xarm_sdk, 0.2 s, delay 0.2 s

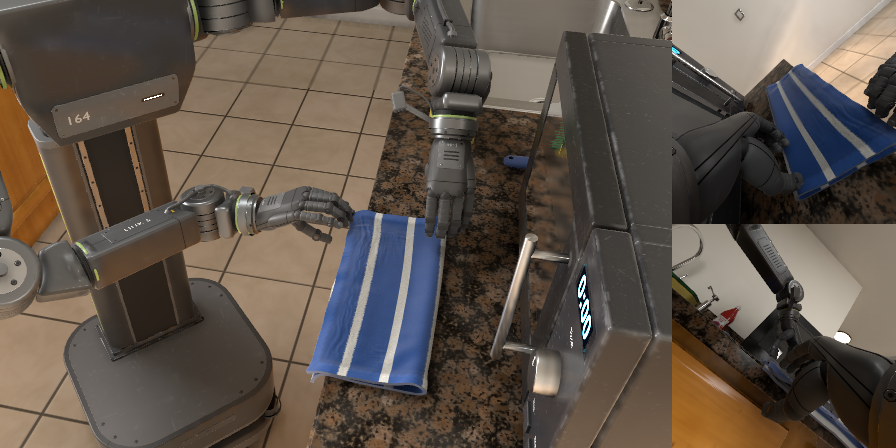R 427 206 903, 59 63 -50, 34 37 87, 50, tips 13 8 105, 18 71 106, 3 71 106, -10 71 102, -23 73 92. L 536 297 955, 0 0 -100, -77 64 0, 37, tips 13 -15 104, 17 -65 105, 3 -65 106, -11 -65 102, -23 -67 92. Camera 1014 -197 1545, -61 42 -67, 55 83 2
right.set_servo_cartesian([426.7, 205.6, 902.5, 120.0, 0.3, 137.2])
right.set_gripper_position(530)
right.move_thumb(12.7, 8.0, 104.6)
right.move_index(17.6, 70.5, 105.9)
right.move_middle(3.2, 71.1, 105.7)
right.move_ring(-10.5, 71.0, 101.9)
right.move_little(-23.3, 72.8, 91.5)
left.set_servo_cartesian([535.9, 297.2, 954.8, -180.0, -0.1, -129.9])
left.set_gripper_position(394)
left.move_thumb(12.6, -14.7, 104.0)
left.move_index(17.4, -64.6, 105.5)
left.move_middle(3.3, -64.8, 105.6)
left.move_ring(-10.7, -64.9, 102.1)
left.move_little(-23.3, -66.7, 91.8)

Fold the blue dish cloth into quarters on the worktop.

right.set_servo_cartesian([450.3, 230.2, 902.6, 120.0, 0.3, 137.2])
right.set_gripper_position(521)
right.move_thumb(12.7, 9.5, 104.6)
right.move_index(17.6, 71.3, 105.8)
right.move_middle(3.2, 69.6, 105.7)
right.move_ring(-10.4, 69.6, 101.9)
right.move_little(-23.3, 70.8, 91.6)
left.set_servo_cartesian([536.1, 297.6, 931.6, -180.0, -0.1, -129.9])
left.set_gripper_position(400)
left.move_thumb(12.7, -14.6, 104.0)
left.move_index(17.4, -64.3, 105.4)
left.move_middle(3.3, -64.2, 105.5)
left.move_ring(-10.7, -64.3, 102.2)
left.move_little(-23.2, -66.0, 91.7)
